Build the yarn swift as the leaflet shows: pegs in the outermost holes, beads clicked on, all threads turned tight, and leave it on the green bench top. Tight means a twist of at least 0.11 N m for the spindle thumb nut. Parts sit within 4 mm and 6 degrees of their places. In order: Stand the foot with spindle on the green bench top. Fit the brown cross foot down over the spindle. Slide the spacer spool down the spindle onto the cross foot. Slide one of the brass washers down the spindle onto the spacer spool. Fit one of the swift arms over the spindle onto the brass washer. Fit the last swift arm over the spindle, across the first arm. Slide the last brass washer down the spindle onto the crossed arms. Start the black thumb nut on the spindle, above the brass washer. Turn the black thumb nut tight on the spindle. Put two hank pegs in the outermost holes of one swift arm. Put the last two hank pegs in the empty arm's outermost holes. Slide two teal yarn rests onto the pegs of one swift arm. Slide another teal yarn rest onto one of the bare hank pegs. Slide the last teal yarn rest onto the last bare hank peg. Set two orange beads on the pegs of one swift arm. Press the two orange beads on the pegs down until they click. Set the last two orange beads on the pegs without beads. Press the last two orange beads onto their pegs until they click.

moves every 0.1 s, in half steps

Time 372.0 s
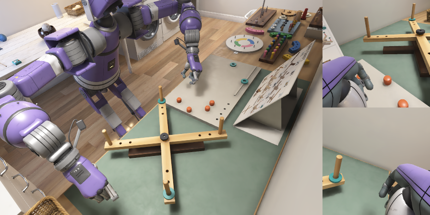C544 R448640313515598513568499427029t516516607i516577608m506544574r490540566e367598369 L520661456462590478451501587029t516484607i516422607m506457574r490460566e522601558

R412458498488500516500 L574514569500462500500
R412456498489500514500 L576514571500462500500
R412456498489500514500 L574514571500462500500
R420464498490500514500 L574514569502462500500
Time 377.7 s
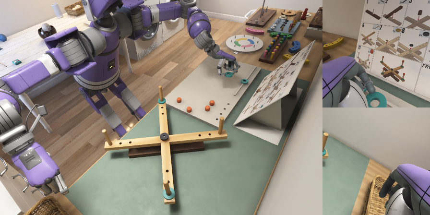C544 R421627311500600500568500427029t516516607i516577608m506544574r490540566e352599377 L570659455510589455403500478019t516477607i517432608m506456567r490458560e528604547

L463464403498502500500e527486420
L463464403e523484413
R500500500 L463466405e517486410
L462466402e512488406
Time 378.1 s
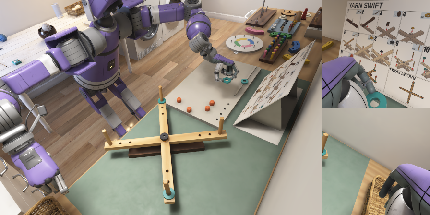C544 R422627311500600500568500427029t516516607i516577608m506544574r490540566e352599377 L562651434510588454402500479018t516477607i517432608m506456567r490458560e533601529

L463466403e506486407
L465466405e499486407
L462464402498500500500e493482402
L463466405
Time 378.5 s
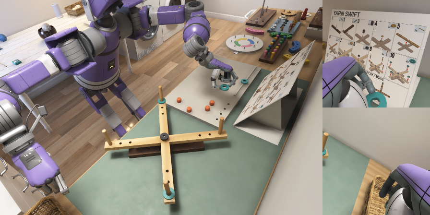C544 R422628311500600500568500427029t516516607i516577608m506544574r490540566e352599377 L554644413510588454402500478018t516477607i517432608m506456567r490458560e533598508

L463464405
L463466405
L463464405498500500500e465482405
L464466407t500499499i500504498e459480412
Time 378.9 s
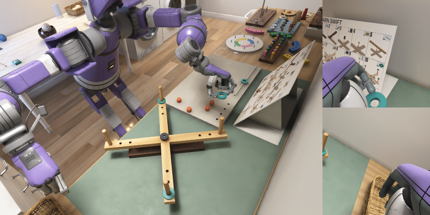C544 R422628311500600500568500427029t516516607i516577608m506544574r490540566e352599377 L546636393510588454402500478019t516477607i517432608m506456567r490458560e527595487

L471472423t500498499i500505498r500500499e461486429
L477480443m500500499e467490447
L489490471i501505498r500499498e482494473
L496494489t500499499i501504499e494498492
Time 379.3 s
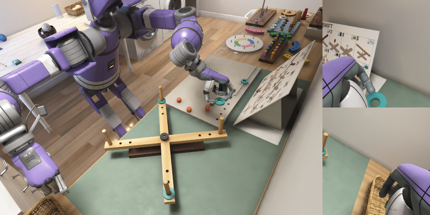C544 R422627311500600500568500427029t516516607i516577608m506544574r490540566e352599377 L542632382510588453402500478018t517477607i517432608m506456566r490458559e520592474

Lr499500500
Lm500500501r500501501
L500504498r500501502
L504518484
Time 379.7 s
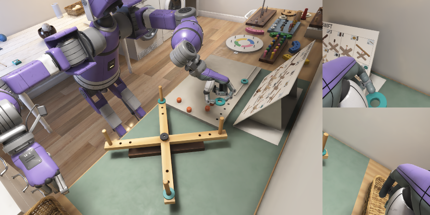C544 R422628311500600500568500427029t516516607i516577608m506544574r490540566e352599377 L542633382510588453402500478019t517478607i518432608m506456567r490459560e520593474

L507532469
L509538463500500498500
L506540465
L503534478
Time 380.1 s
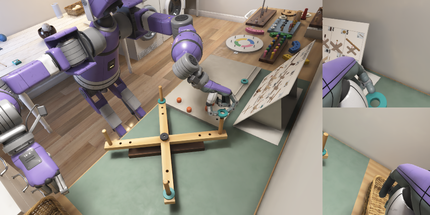C544 R422628311500600500568500427029t516516607i516577608m506544574r490540566e352599377 L544641374510588454402500479019t517478607i518432608m506456567r490459560e515598467

L502528492
L502520499
L500518500
L498518500
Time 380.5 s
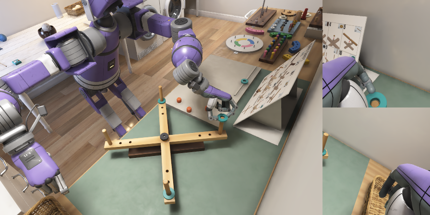C544 R422628311500600500568500427029t516516607i516577608m506544574r490540566e352599377 L544646374511588453402501479019t517478607i518432608m506456567r490459560e515601466

L498520500
L500514500
hold
hold
hold
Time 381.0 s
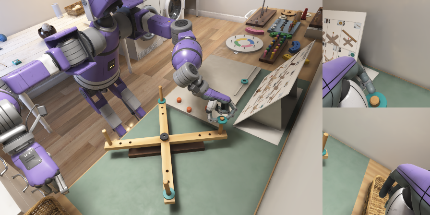C544 R422628311500600500568500427029t516516607i516577608m506544574r490540566e352599377 L544648374511588453402501478019t517478607i518432608m506456567r490459560e514602466

L500514500
L500528500
L500536500e498512500
L500536500
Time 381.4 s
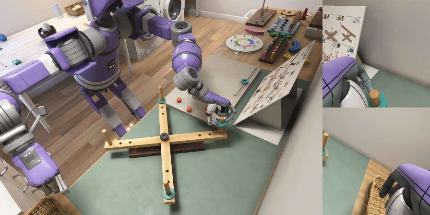C544 R422628311500600500568500427029t516516607i516577608m506544574r490540566e352599377 L544653374511588453402501479019t517478607i518432608m506456567r490459560e514604466

L500538500
L500538500
L502538500
L502536500
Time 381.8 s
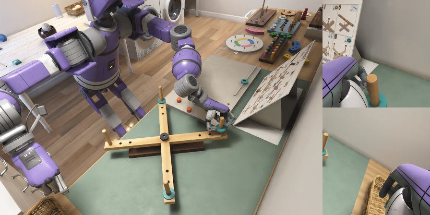C544 R422628311500600500568500427029t516516607i516577608m506544574r490540566e352599377 L544660374511588453402501479019t517478607i518432608m506456567r490459560e513609466

L500530500
L500524500
L500514500
hold
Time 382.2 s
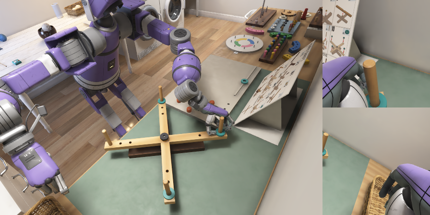C544 R422628311500600500568500427029t516516607i516577608m506544574r490540566e352599377 L544666374511588453402501478019t517478607i518432608m506456567r490459560e512612465

hold
Li500503499m500500501
Lt500499500i500501500
Lt500501500i500499500m500500499
Lt500502500m500500499
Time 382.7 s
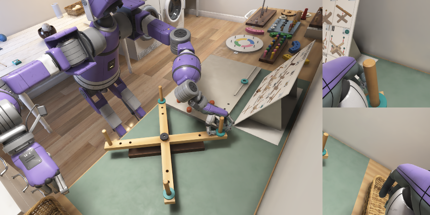C544 R422628311500600500568500427029t516516607i516577608m506544574r490540566e352599377 L544666374511588453402501478019t517478607i517431608m506456568r490459560e512612465

Lt500503500i500498500
Lt500503500i500497500
Lt499505500i499493499m500500501r500500501
Li499493499m500500504r500501503
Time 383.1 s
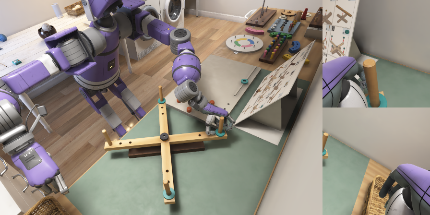C544 R422628311500600500568500427029t516516607i516577608m506544574r490540566e352599377 L544666374511588453402501478025t517482607i517427608m506456567r490459560e512612465

Lt499502500m500500506r500501504
Lr500501504
L500498500m500500503r500500503
L498484508m500500502
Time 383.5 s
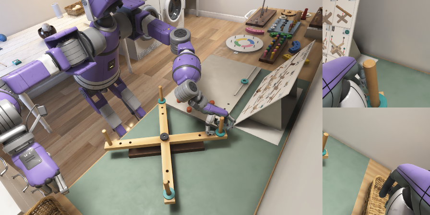C544 R422628311500600500568500427029t516516607i516577608m506544574r490540566e352599377 L544666374511588453402501479029t516484607i516422607m506456573r490460565e512612465

L497468520e522474520
L508470535500502500500
L519482550502506500500
L533498568502510500500
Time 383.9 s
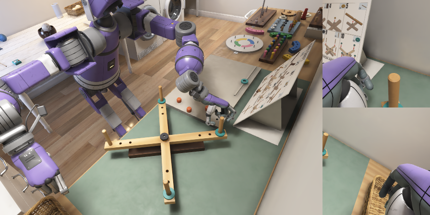C544 R421628311500600500568500427029t516516607i516577608m506544574r490540566e352599377 L546661381510588453402501480029t516484607i516422607m506456574r490460566e519608473

L547506581500512500500e554494591
L552512591500514500500e551494598
L552512591502514500500e540494598
L551512588502514500500e531498596
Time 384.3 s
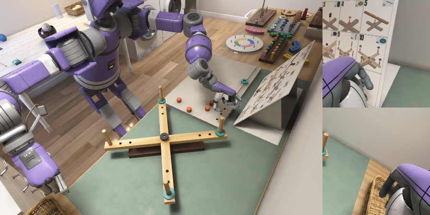C544 R422627311500600500568500427029t516516607i516577608m506544574r490540566e352599377 L558663402505588453400501491029t516484607i516422607m506456574r490460566e530607494

L551512588502514500500e523498600
L554514593501514502500e518498599
L551512588500514502500e509496591
L551510588500514500500e503496591
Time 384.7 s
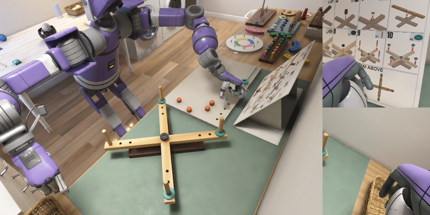C544 R422627311500600500568500427029t516516607i516577608m506544574r490540566e352599377 L567665419500588453400501501029t516484607i516422607m506456574r490460566e534606515

L551512588500514500500e498498586
L552514591502514500500e493496581
L554510591500514500500e491494572
L553510589500514500500e489494563
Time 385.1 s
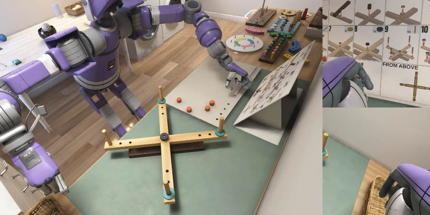C544 R422627311500600500568500427029t516516607i516577608m506544574r490540566e352599377 L578668438496589454401501511029t516484607i516422607m506456574r490460566e532605532

L552512591502514500500e486494560
L551510588502512500500e486494548
L552514591500512500500e488496540
L551512588500514500500
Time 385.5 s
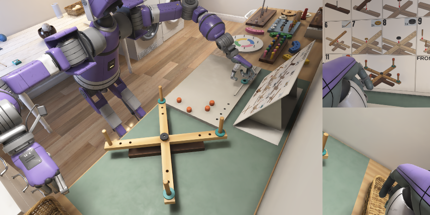C544 R422628311500600500568500427029t516516607i516577608m506544574r490540566e352599377 L589671458491589455402500521029t516484607i516422607m506456574r490460566e529604543

L551510588502514500500
L543508572502512500500
L531508553500510498500
L514504526
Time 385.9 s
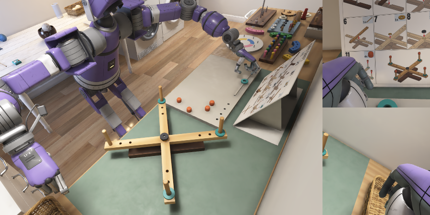C544 R422627311500600500568500427029t516516607i516577608m506544574r490540566e352599377 L598673474487589456404501529029t516484607i516422607m506456574r490460566e527606548

L504502509
hold
hold
L495512486500500502500
L491524475
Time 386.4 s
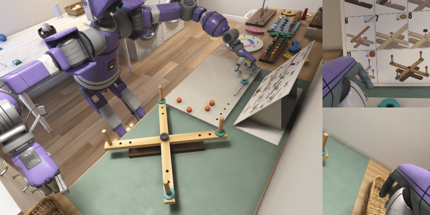C544 R422627311500600500568500427029t516516607i516577608m506544574r490540566e352599377 L599674474487589456405501530029t516484607i516422607m506456574r490460566e528607548

L492534473501500502500
L493534478
L494528484
L496520491
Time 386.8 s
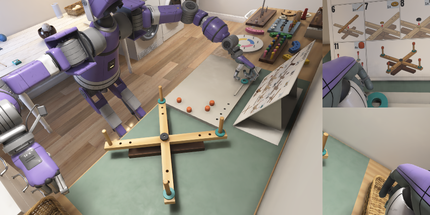C544 R422628311500600500568500427029t516516607i516577608m506544574r490540566e352599377 L597680469486589457405499530029t516484607i516422607m506456574r490460566e529609543

hold
hold
L500500500
Lt501493499i500505500
Lt502488499i501511500
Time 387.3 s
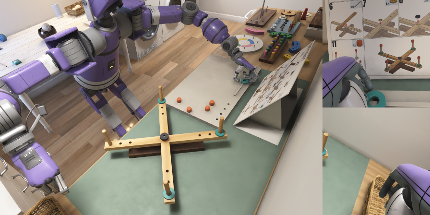C544 R422628311500600500568500427029t516516607i516577608m506544574r490540566e352599377 L597682469486589457405499530029t516484607i516422607m506456574r490460566e529610543

Lt502490500i501509501
Lt500499500i500501500m500500499r500500499
Lt499500499i500500499m500500497r500500497
hold
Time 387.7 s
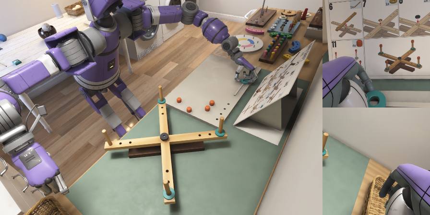C544 R422628311500600500568500427029t516516607i516577608m506544574r490540566e352599377 L597682468486589457405499530019t517477607i517428608m506456573r490459565e529610543

Lt500497499i500503499m500500497r500500497
Lt501496499i501504499m500500497r500500497
Lm500500497
Lm500500497r500500497
